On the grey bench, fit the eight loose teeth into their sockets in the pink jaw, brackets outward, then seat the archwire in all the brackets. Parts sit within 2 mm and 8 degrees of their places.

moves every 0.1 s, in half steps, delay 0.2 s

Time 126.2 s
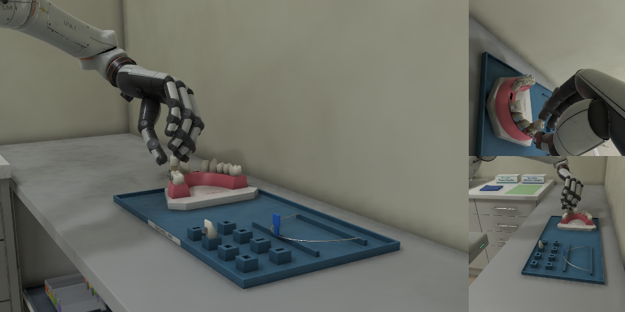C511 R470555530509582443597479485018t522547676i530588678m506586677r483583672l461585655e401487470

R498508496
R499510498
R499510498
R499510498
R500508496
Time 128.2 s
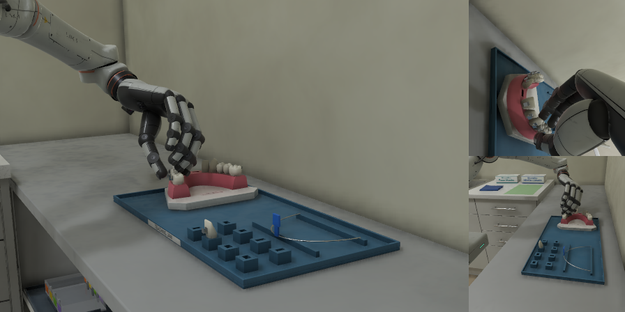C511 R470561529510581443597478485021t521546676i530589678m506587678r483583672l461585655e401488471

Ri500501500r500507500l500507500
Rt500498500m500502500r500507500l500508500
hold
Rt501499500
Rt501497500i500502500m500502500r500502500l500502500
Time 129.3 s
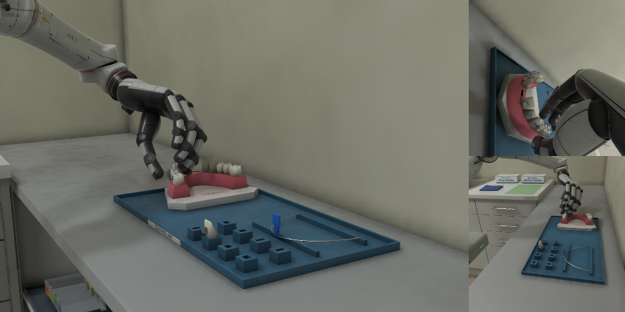C511 R470560529510581443596478485033t522539676i530594678m506594678r483594672l461597655e401488471

R500448496503504503500
R505452491508512508500t500504501m500496500l500496500
R508472484513526516500t500501500
R515490470522544521500t500504499i500497499m500498499
R520496455529560522500t500502500i500499500m500499500
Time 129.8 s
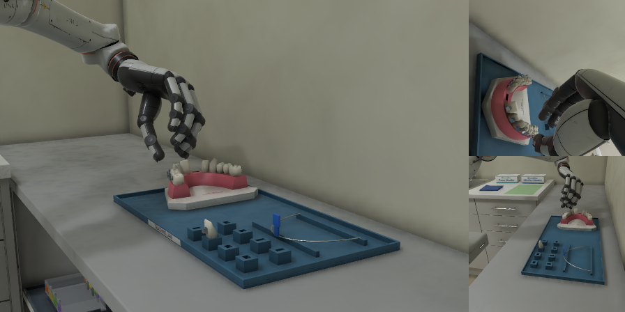C511 R470550529502584446596483477024t522543677i530589678m506589678r483589672l461592655e404487469

R526494437535572522500
R529492418536578518500m500501500
R528492401531578511500
R529492388526580504500
R529494377520580500500
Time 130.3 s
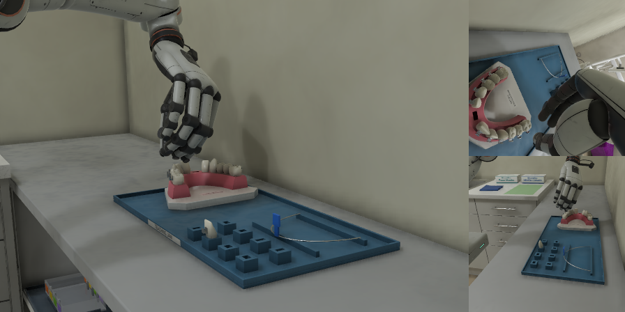C511 R474550515464592486565514425021t522545677i530588678m506588678r483589672l461592655e416481457

R530494370513578499500
R527496374504578498500
R528498375498580501500
R525500383493580505500
R523502395489580511500
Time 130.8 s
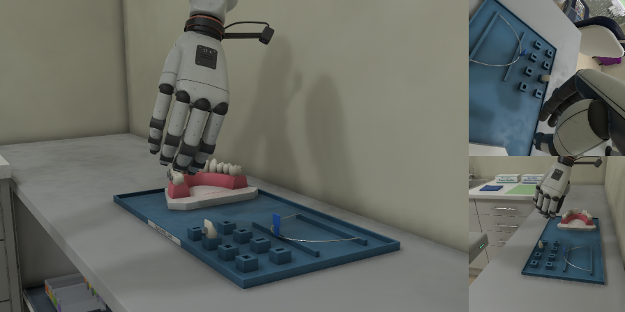C511 R481549488469592524505527404021t522545677i530588678m506588678r483589672l461592655e417470437

R518502414488576518500
R515504428489576524500
R512506447492568527500
R508510462495558528500
R505518476497542523500
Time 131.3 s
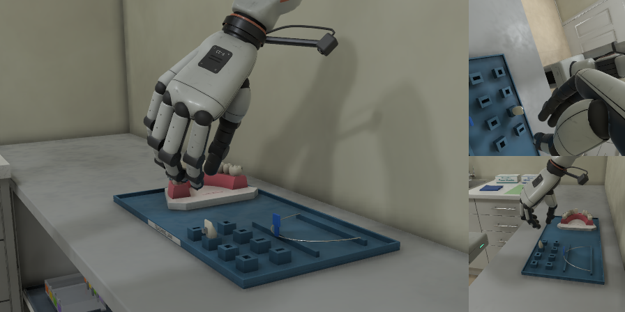C511 R488549464482591537435517426021t522545677i530588678m506588678r483589672l461592655e424470426

R501534487500524515500
R498538494501510508500
R497530497
R497516499
R499506498
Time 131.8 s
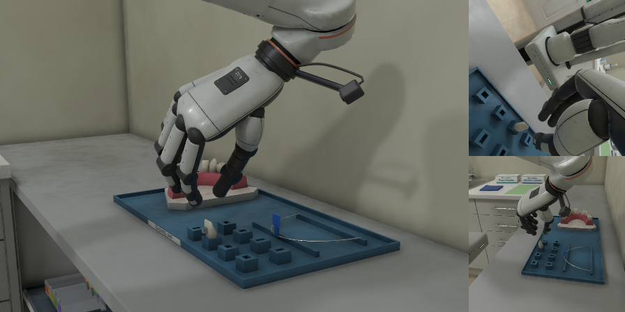C511 R489556458479589542412502452021t522545677i530588678m506588678r483589672l461592655e433475422

hold
hold
R498504501
R498512501498500501500
R497520499
R497524499
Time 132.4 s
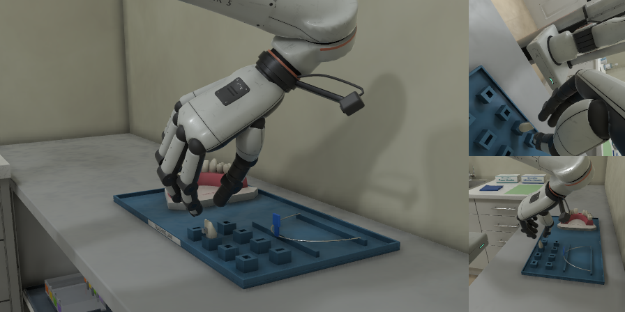C511 R489559458479589541412502452021t522545677i530588678m506588678r483589672l461592655e434475423

R497524499
R499520498
R499514498
R499510498
hold
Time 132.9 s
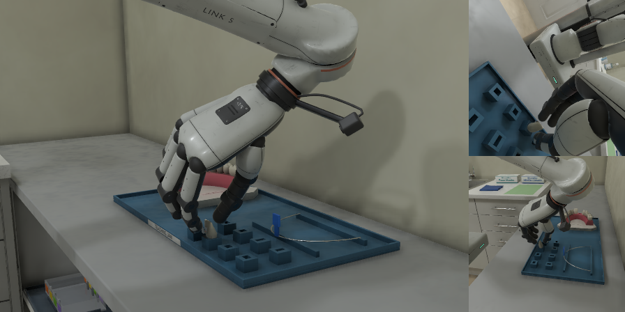C511 R489565458479589541412501452021t522545677i530588678m506588678r483589672l461592655e435477423

R497502499t500502500i500498500m500498500r500498500l500498500
R497500497t500504499i500498499m500499500
R497498497t500503500i500497500m500499500l500498500
Rt500502500i500499500r500497500l500497500
R497498497t500504499i500498500m500499500
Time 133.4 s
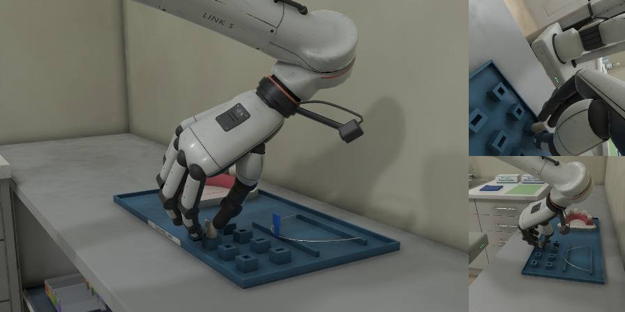C511 R489566458479589541412501452017t522548676i530586678m506587678r483588672l461590655e435476423

Rt499503500i500496500m500496500r500496500l500496500
R497498499t499504500i500495500m500496500r500495500l500495500
Rt500498500i500500499m500495500
Rt500501499i500498499m500499500r500497500l500497500
Rt501505499i500496499r500497500l500497500
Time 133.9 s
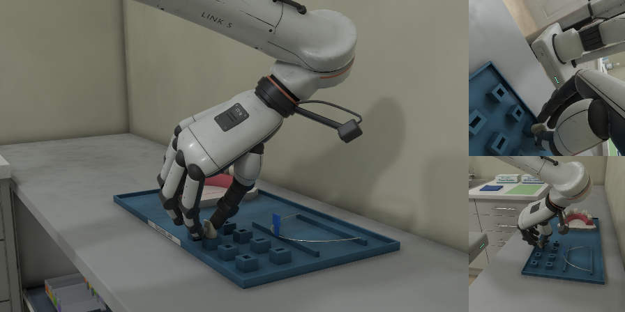C511 R488566458479589541412501452012t521550677i530583679m506583678r483582673l461584655e435476423

Rt501507499
hold
R499496498i499496499r500499500
R499494498
R497490499
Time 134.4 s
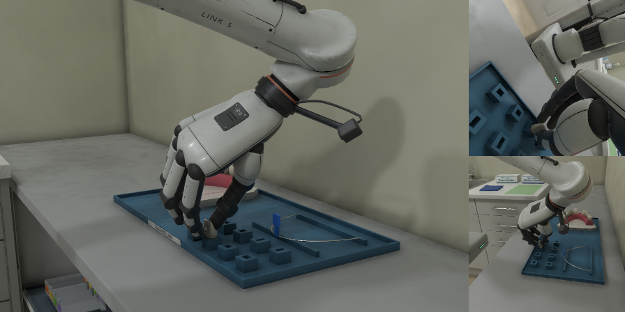C511 R489566458479589541412501452011t521551677i530583678m506583678r483578673l461581655e435476423

R497484499
R498478501
R498476501
R499472498
R499470498
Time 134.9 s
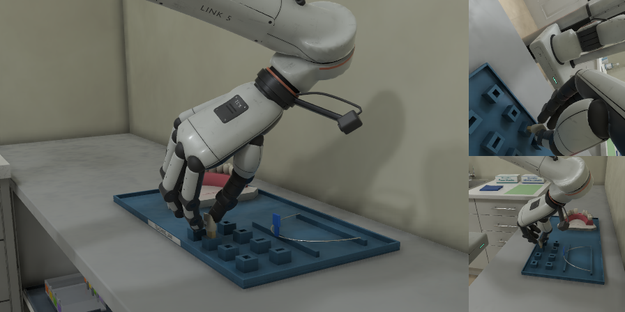C511 R489563458479589541412501452010t521551677i530583679m506583678r483578673l461581655e434476423

R499474498
R497480499
R498488501
hold
hold
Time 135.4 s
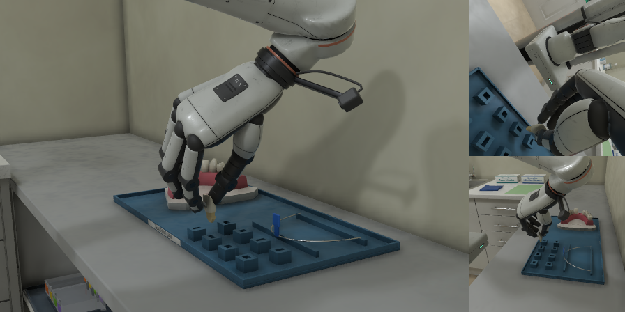C511 R489556458479589541412501452010t521551677i530583679m506583678r483578673l461581655e433474422

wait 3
R497498499
hold
hold
R497486499500496496500
R498472501500490494500
R497462503500474489500
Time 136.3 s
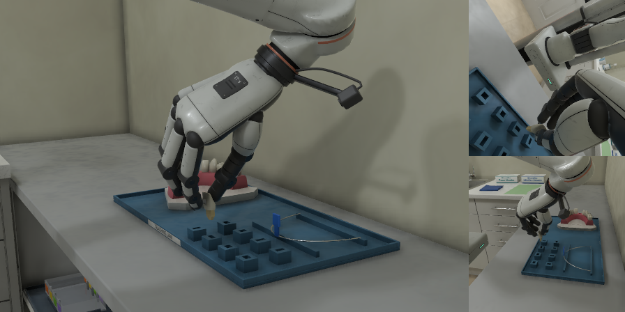C511 R488556458479589541412501452010t521551677i530583679m506583678r483578673l461581655e433474422

R499464507502458484500
R497474514504442479500
R497488519506430478500
R497494525509424479500
R498496531510424483500
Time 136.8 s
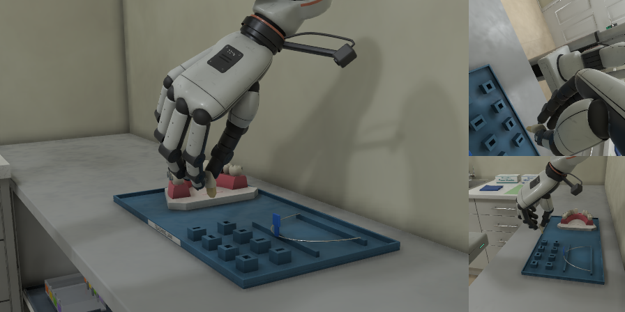C511 R488548460478591535438515423010t521551677i530583679m506583678r483578673l461581655e424470426

R497496538511424485500
R496496547512426488500
R495496554513426490500
R494496563512424493500
R494496572511426495500t500504499i500495499
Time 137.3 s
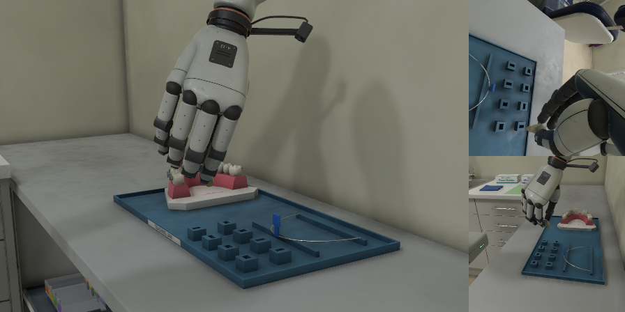C511 R488547469468591526499527404010t521551677i530583679m506583678r483578673l461581655e417467429

R494498578512426497500
R492500584510426498500
R490498589508424499500
R489498592506426500500
R488498596506424500500
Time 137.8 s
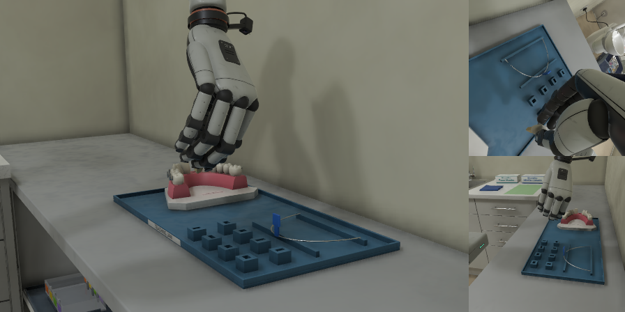C511 R486547490457590504568535436010t520551677i530582679m506583678r483578673l461581655e413468436

R488500596504424498500
R486500595503426497500
R484500591502426495500
R485500587502426495500
R483500583501424493500
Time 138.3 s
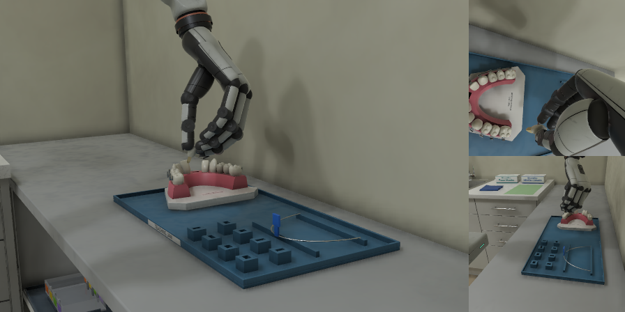C511 R483547515464590474593536497010t520551677i530582679m506583678r483578673l461581655e412473447

R482500575502424490500
R483500563503426488500
R484498555505426487500
R485500546507426486500
R485500537509426485500
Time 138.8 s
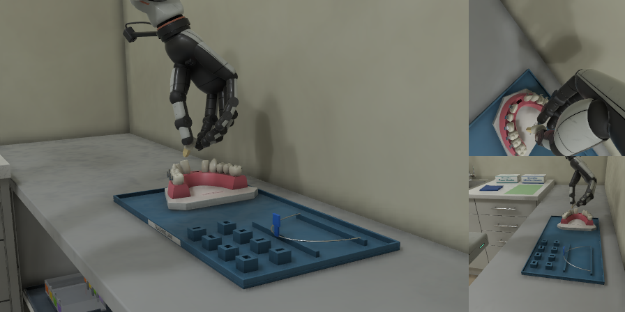C511 R481547535498590457574530560010t520551677i530582679m506583678r483578673l461581655e408473450

R487500525513426486500
R487500516515426485500
R492500506516438487500t502505499
R496500500518446490500
R498502496517452493500
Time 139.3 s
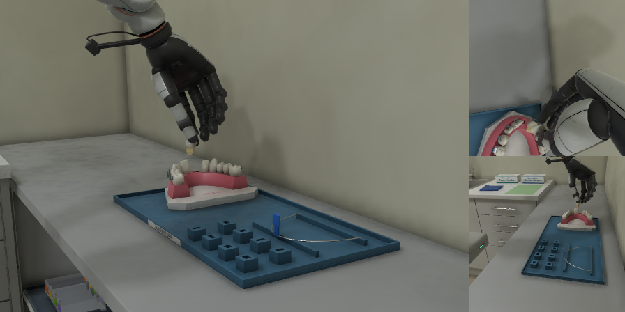C511 R480548545537590476519518596010t520551677i530582679m506583678r483578673l461581655e402465439

R500502494515462494500
R500506494514472496500
R502514495510484498500
R502524495
R502524495
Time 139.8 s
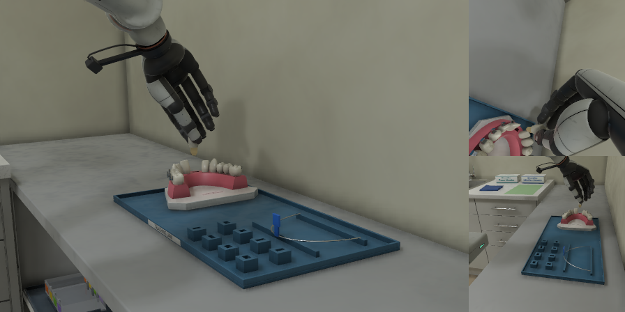C511 R479549546548588503483506598010t520551677i530583679m506583678r483578673l461581655e400462432

R500518496
hold
hold
hold
hold
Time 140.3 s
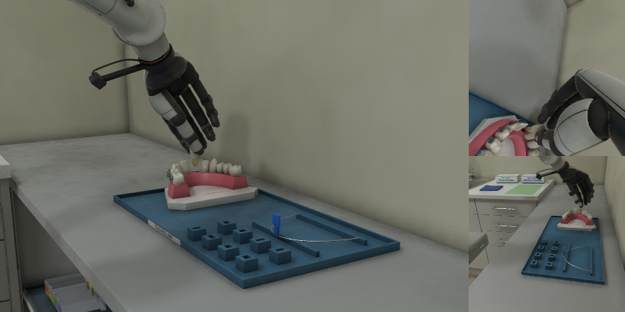C511 R480554546548588504482505598010t520551677i530583679m506583678r483578673l461581655e401463433

hold
R500500496505500502500
R500504496508502503500
R502508495507504501500
R500508496
R500508496
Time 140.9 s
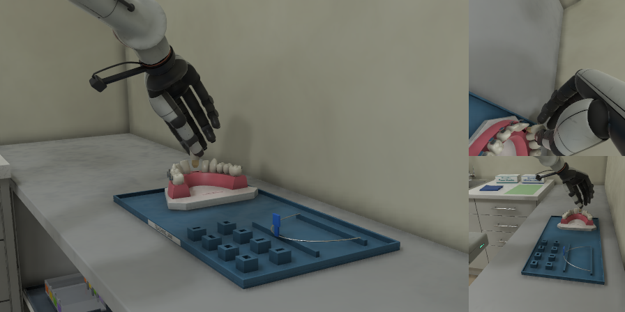C511 R480555546547588507484501599010t520551677i530583679m506583678r483578673l461581655e401463432

R498508496
R498510496
R499510498
R499508498
R499508498
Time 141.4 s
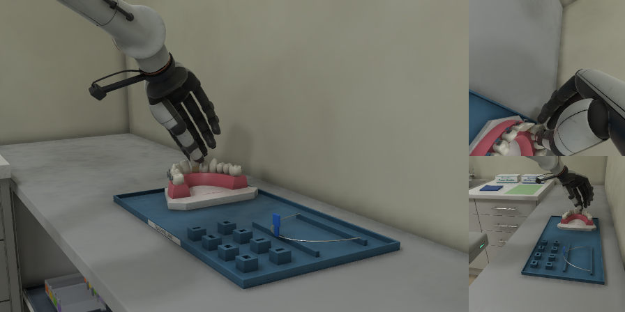C511 R480558546547588507484501599010t520551677i530583679m506583678r483578673l461581655e402463432

R498508496
R498508496
hold
R501502497
hold
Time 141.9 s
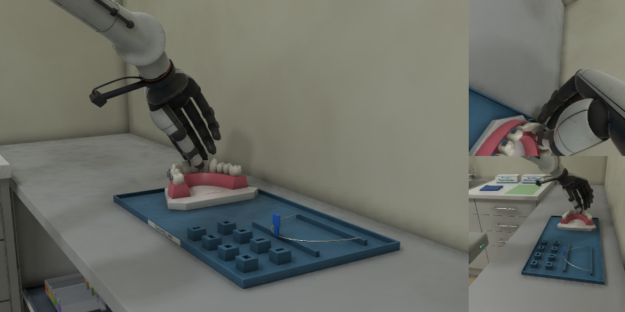C511 R480561546547588507484501599010t520551677i530583679m506583678r483578673l461581655e402463433

hold
Rt502504499
Rt501502499i500498499
Rt500499500i500501500
R499498498t500499500m500501500r500501500l500501500
Rt500498500i500502500m500502500r500502500l500502500
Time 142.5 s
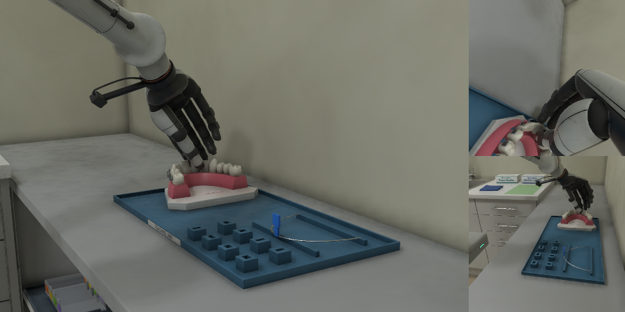C511 R480561546547588507484501599010t520551677i530583679m506583678r483578673l461581655e402463433

Rt500498500i500502500m500503500r500503500l500503500
Rt500496500i500504500m500505500r500505500l500505500
Rt501496500m500503500r500508500l500508500
Rt501498500m500501500
Ri500500499
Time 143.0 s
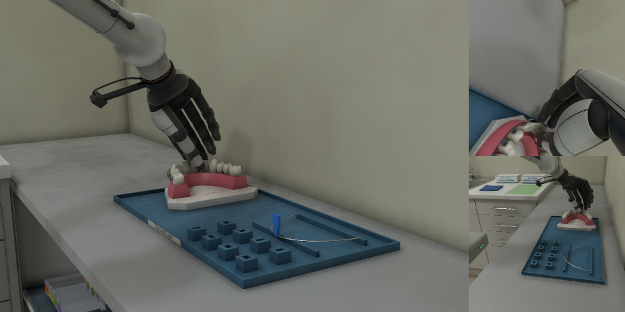C511 R480561546547588507484501599017t520547677i530586679m506586678r483581672l461584655e402463433

Rr500502500
Rt500499500i500501500m500501500r500502500l500502500
R498496496
R498488496i500501500
R498476496t501502500i500498500m500499500r500499500l500498500
R499458498501502502500m501500500r500496500l500495500
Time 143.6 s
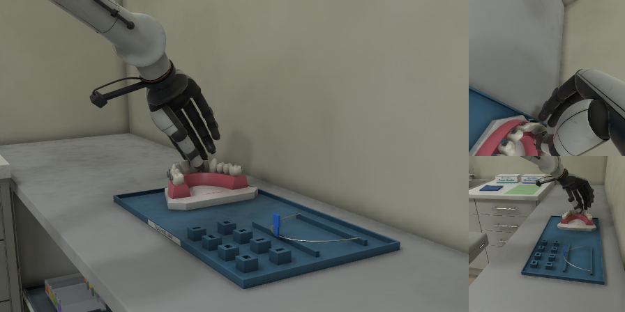C511 R480561546547588507484501599022t521545677i530588678m506588678r483589673l461592655e402463433

R499448498499504503500t501506499i500497499m500499500l500496500
R501456497494512502500t500503500i500497500m500497500
R501476497490524507500t500502500i500498500m499500500
R504492498488534507500m500499500
R507496495487542510500m500498500
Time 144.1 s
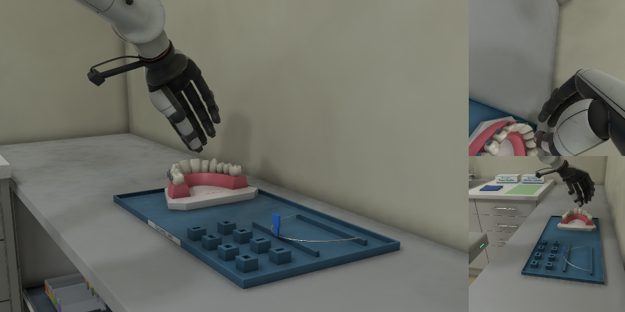C511 R480551546545589502490503599015t522549676i530585678m506586678r483585673l461588655e400463432

R508496492487546510500
R512494486487552510500
R516494476488566514500
R526496463489574515500
R532496452492576516500
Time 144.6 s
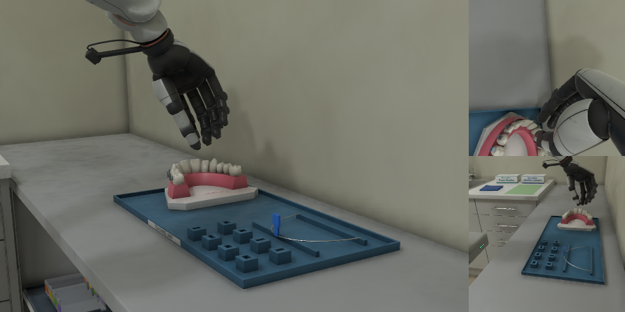C511 R482550542529592474533516593013t522549677i530584678m506584678r483585672l461588655e403467441

R535498440494576518500
R540498425496578517500
R542498415498576516500
R545498405499578513500
R547498400500576511500
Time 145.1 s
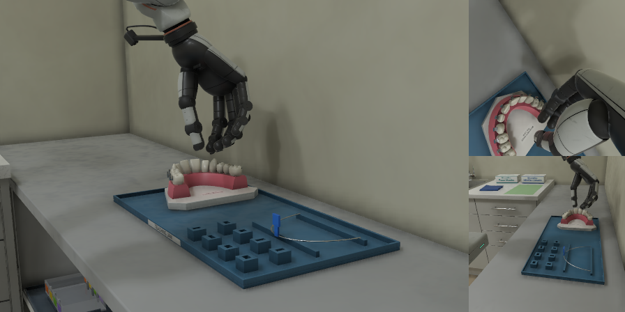C511 R489549526488593464583529547013t522549677i530584678m506584678r483585672l461588655e411471445

R547498395502576510500
R546498392504576509500
R543498391502576506500
R541498392502576504500
R539500397502578504500
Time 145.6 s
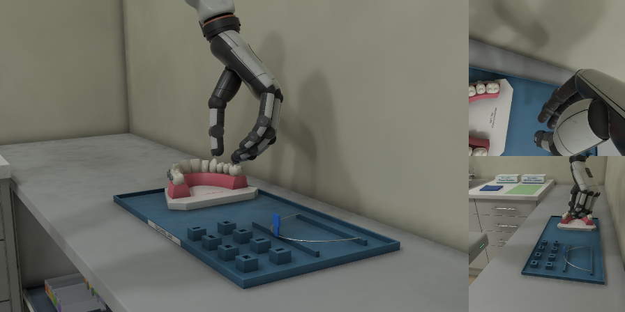C511 R499549500461591489591537482013t522549677i530584678m506584678r483585672l461588655e418471438

R533500404499578503500
R527500415498576501500
R524500423496576500500
R520500433494576500500
R513502444494578502500
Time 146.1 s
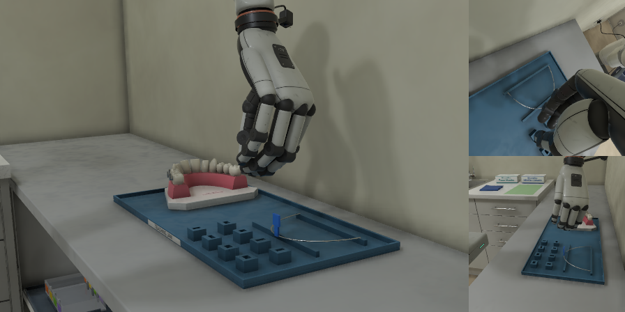C511 R509549476464591521555539426013t522549677i530584678m506584678r483585672l461588655e422470430

R508502458493576503500
R504502468491574504500
R501502478490576507500
R498502486490576508500
R497504493491576510500
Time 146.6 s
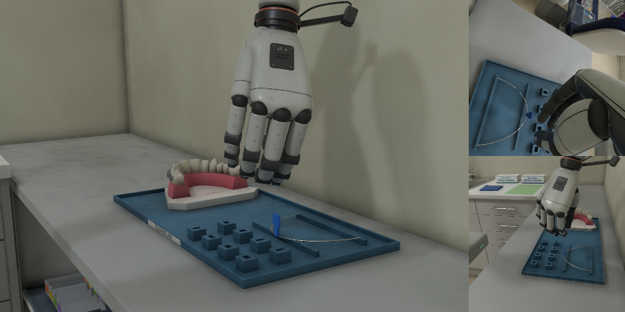C511 R513549465485592536490535407013t522549677i530584678m506584678r483585672l461588655e429473429

R496504495490576513500
R495504498492578516500
R496504500494576518500
R497504499497574519500
R497504499500570520500
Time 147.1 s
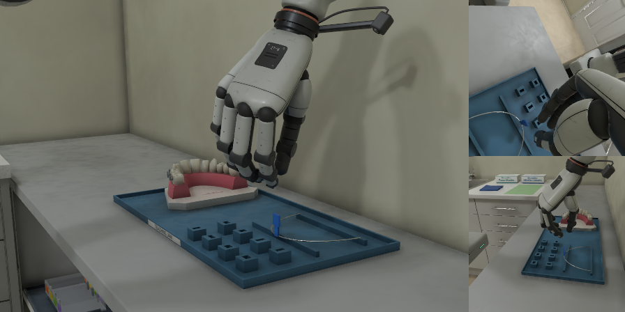C511 R513549464502595532427523436013t522549677i530584678m506584678r483585672l461588655e439481429

R497504499501560519500
R497512499503542516500
R497526499503524512500
R499532498502510506500
R500528500503504501500
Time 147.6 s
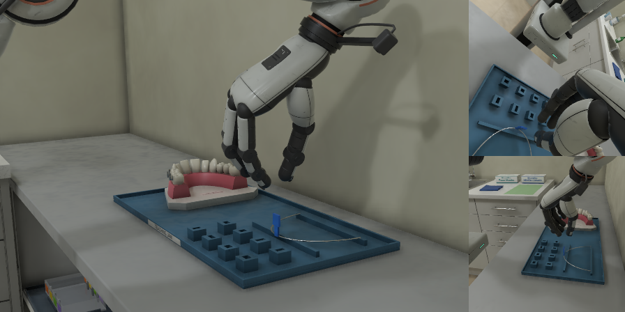C511 R513552464503596528402508483013t522549677i530584678m506584678r483585672l461588655e445486426

R498516501
R497506499
hold
hold
R499504498
